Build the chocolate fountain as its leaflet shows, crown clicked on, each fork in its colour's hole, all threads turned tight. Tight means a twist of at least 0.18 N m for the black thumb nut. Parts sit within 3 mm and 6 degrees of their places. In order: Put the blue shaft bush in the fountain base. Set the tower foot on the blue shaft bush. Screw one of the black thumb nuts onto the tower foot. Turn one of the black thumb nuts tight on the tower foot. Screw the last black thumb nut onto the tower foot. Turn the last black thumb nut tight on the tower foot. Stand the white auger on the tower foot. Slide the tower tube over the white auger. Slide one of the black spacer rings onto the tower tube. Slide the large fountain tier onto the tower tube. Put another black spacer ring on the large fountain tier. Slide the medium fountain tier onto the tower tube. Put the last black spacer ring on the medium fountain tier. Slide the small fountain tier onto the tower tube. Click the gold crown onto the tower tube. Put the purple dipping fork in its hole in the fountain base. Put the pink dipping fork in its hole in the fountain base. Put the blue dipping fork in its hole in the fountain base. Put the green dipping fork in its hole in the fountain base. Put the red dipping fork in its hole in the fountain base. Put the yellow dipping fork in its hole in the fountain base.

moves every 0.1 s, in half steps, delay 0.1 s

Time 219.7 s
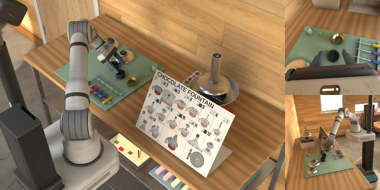C544 R460834650561574472459500409064e426736591

R501524499
R501534499
R500538500
R500536500
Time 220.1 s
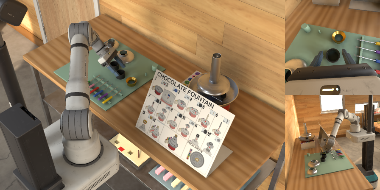C544 R460840650561574472459500409064e426739592

R500526500
R500514500
hold
hold
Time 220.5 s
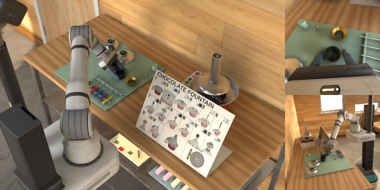C544 R460845650561574472459500409064e426743594

R500500500501502501478
hold
R500498500500500500500
hold
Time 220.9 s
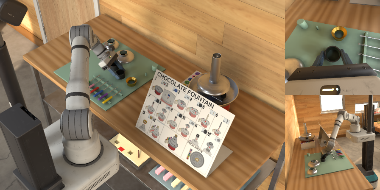C544 R460845650561574472458500409051e426743594

hold
hold
hold
R500500500500500500490
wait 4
R500492500
R501482499
R506464494
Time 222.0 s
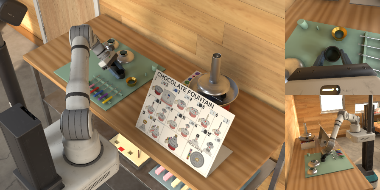C544 R460844650561574472458500409050e426743594

R516450490
R535434482
R555426470499500499500
R576420461497500497500
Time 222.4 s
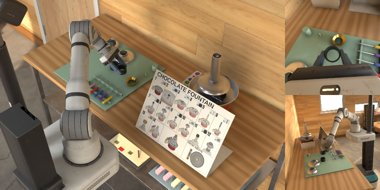C544 R464834648561574473458500409050e428734590

R589422454496500493500
R596424449496500493500
R598426448496500490500
R598426448496500490500
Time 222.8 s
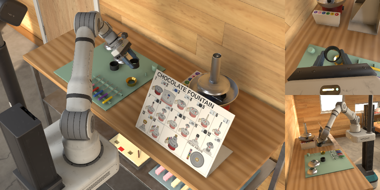C544 R482817639563572471459500409050e437719582

R599428449496498490500
R599428449496498490500
R598428448496500490500
R598428448496500490500
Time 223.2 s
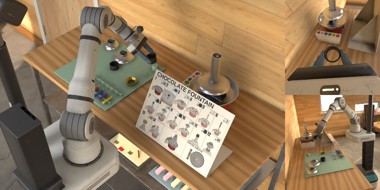C544 R504802628569566470460500409049e446708572

R601428448494500491500
R601428448494500491500
R599430449496500490500
R598432448496498490500
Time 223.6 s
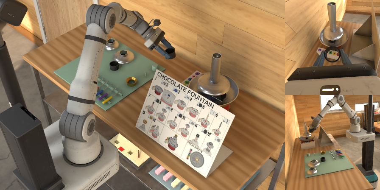C544 R526786616572561468460500409049e454701562

R599434447496498490500
R603438445
R605446447499500496500
R598460451
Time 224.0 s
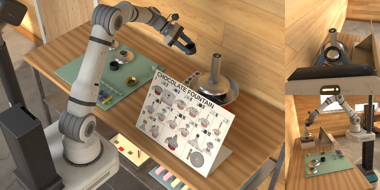C544 R549772605576556467460500408049e461697553

R588474455
R567488465
R547500476
R524504487
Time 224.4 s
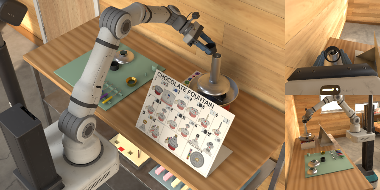C544 R568766595576555467460500408049e469697548

R508506497
hold
hold
hold
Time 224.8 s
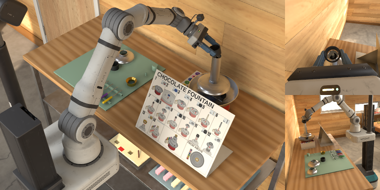C544 R571767594577555467460500408049e471698548

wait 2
R501500499
R501504499
R501508499
R501510499
R503508497
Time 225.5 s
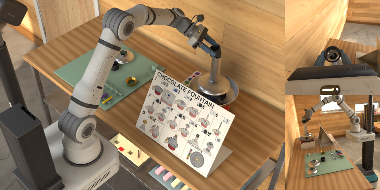C544 R571768594577555467460500408049e471698548

R507504496
R507502496501500501500
R510500496
R509502494504500507500
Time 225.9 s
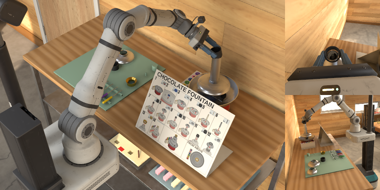C544 R573769593576555467460500408049e472699548

R506508497508500520500
R504510499511500525500
R501510499511500523500
R500510500508498517500
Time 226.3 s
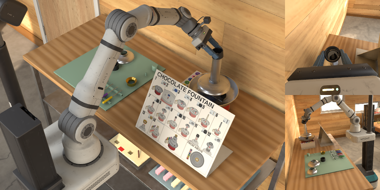C544 R574771593569566470460500408049e474699547

R499510501506498514500
R497508500504500510500
hold
hold
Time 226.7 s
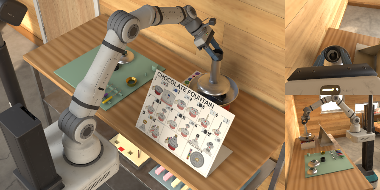C544 R574773593561575474461500408049e476699546

hold
hold
R500512500
R500526500
R500548500
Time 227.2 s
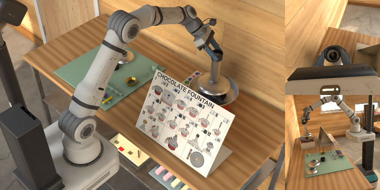C544 R574774593561575474461501408049e476699546

R500566500
R499576499
R500578500
R500576500
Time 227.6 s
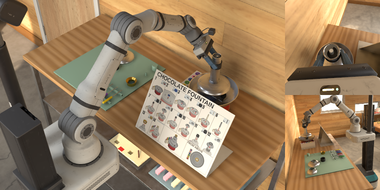C544 R574787593561575474460500408049e478703548

R500566500
R499550499
R499532499
R500516500
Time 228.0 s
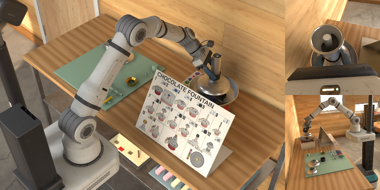C544 R574802593561575474460500408049e482708552

R500508500
hold
hold
R500500500
hold
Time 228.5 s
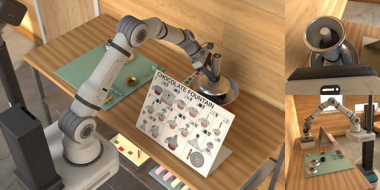C544 R574803593561575474461500408049e483709553

hold
hold
R500500500500500500512
hold
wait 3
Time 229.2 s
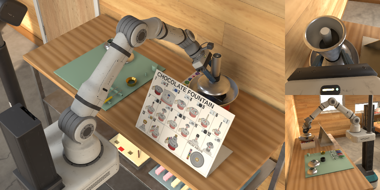C544 R574803593561575474461500408061e483709553

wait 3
R494496503
R486490506
R470476515
R455468525
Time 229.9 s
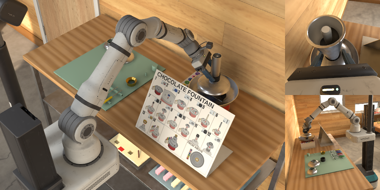C544 R572803593561575474461500408061e482708553

R436472541
R423484556499496501500
R415500573499490501500
R409516582500486500505
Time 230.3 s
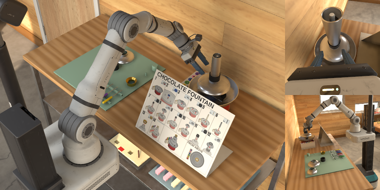C544 R559797602562575475462500408061e474705555

R408524586500482500500
R406526587500478500500
R408526586501476501500
R409528587501476501500
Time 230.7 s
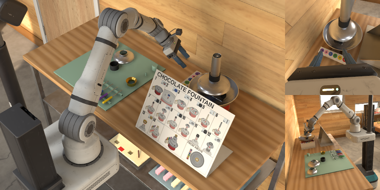C544 R539801620565574483475500403066e464706563

R409528587500476500500
R408530589500476500500
R408528589500476500500
R409530587500476500500
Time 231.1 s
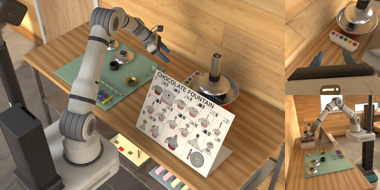C544 R519808639567574495492500400066e454710571

R409530587500476500500
R409530587500476500500
R406530587501476501500
R406532587501478501500
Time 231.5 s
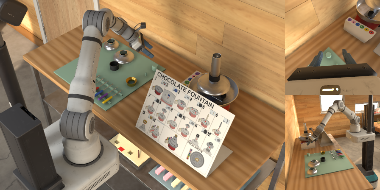C544 R499814659567574506510499401066e445718580

R408532586501482499500
R412534585501484499500
R414538580
R419540575501496501500
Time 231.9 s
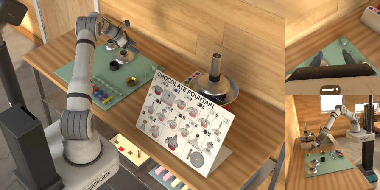C544 R478822677565574516524500403066e435730588

R433542561
R450538544500498500500
R472526525
R489516511
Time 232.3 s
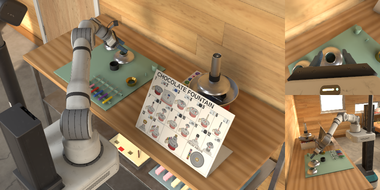C544 R463830691565574517526500404066e427749596

hold
R500502500
hold
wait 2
R501502499
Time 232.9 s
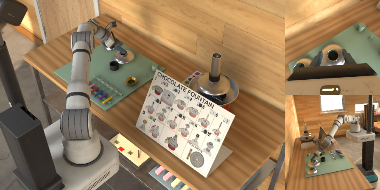C544 R462833692565574518527500404066e426752596

R503508500
R504518501
R506526503
R504528501
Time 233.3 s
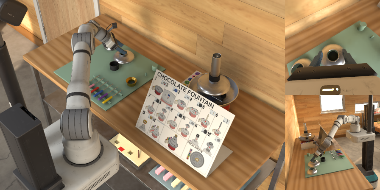C544 R462835692565574518527500404066e426754597

R503526500
R501516499
R500510500
hold
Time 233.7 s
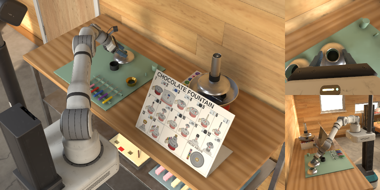C544 R463840693565574518527500404066e427758598

hold
R499498499500500500476
hold
hold
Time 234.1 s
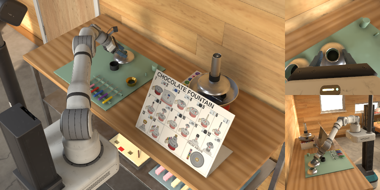C544 R463841692565574517527500404062e427758598

hold
hold
hold
hold
R500500500500500500490
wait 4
R500492500
R501482499
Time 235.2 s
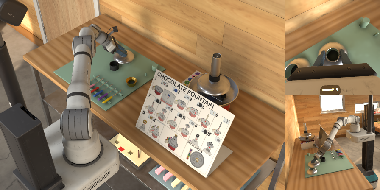C544 R463841693565574518527500404049e427758598

R507462493
R516448484
R531432469501502499500
R548424452501504499500
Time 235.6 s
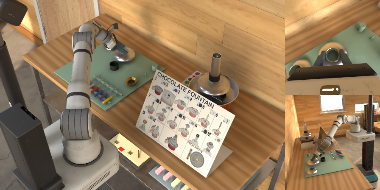C544 R464834691565574518527500404049e427751596

R565422435500506497500
R575424425501510496500
R581428420501514493500
R582430415500516492500
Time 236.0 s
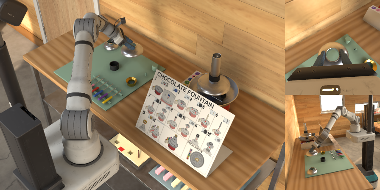C544 R478817678567573516522500403049e434729588

R582430415500518492500
R584430417500518492500
R585432415500518492500
R585432415500518492500
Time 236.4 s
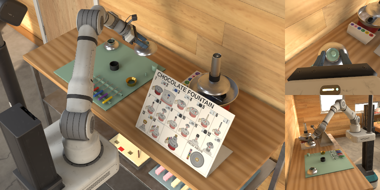C544 R496802660572568508510500401049e441713577

R584432414499518490500
R584432414500516489500
R584434414500516489500
R584434414499518490500
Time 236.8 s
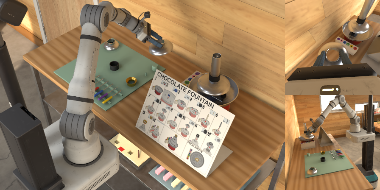C544 R515788641577563498498500400049e448702566

R585434415499518493500
R585436415499516493500
R587438414499516490500
R588444415497514492500
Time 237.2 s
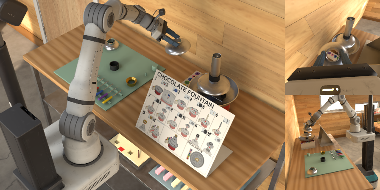C544 R534774623580559488485500401049e454695555

R592454417497510494500
R595464417500506497500
R592480425500504497500
R584494437
